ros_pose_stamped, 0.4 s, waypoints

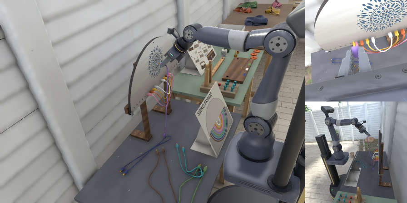R 532 -48 527, 68 0 -73, -1 -100 0, 13. Base. Camera 28 868 1040, 45 -69 -57, -87 -48 -10
pose: {position: {x: 0.5321, y: -0.0483, z: 0.5272}, orientation: {x: -0.931, y: 0.003, z: -0.366, w: 0.001}}
gripper: {position: 0.0128}
base: {forward: 0.0000, left: 0.0000, turn_left: 0.000}

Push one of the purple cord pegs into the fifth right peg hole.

pose: {position: {x: 0.5586, y: -0.1951, z: 0.4906}, orientation: {x: -0.966, y: 0.004, z: -0.260, w: 0.001}}
gripper: {position: 0.0000}
base: {forward: -0.0001, left: 0.0000, turn_left: 0.000}
